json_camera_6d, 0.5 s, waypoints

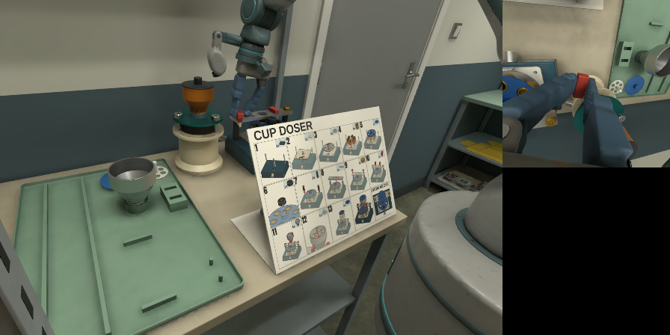R -41 -150 773, -26 87 41, -92 -10 -38, 17. Base. Camera 483, 8 -86 -50
{"arm": {"position": [-0.041, -0.150, 0.773], "rotation": [0.291, 0.477, -0.830, -0.921, -0.096, -0.378], "gripper": 0.017}, "base": [0.000, 0.000, 0.000]}

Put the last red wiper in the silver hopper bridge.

{"arm": {"position": [0.000, -0.230, 0.927], "rotation": [0.546, 0.454, -0.704, -0.794, 0.012, -0.608], "gripper": 0.000}, "base": [0.000, 0.000, 0.000]}
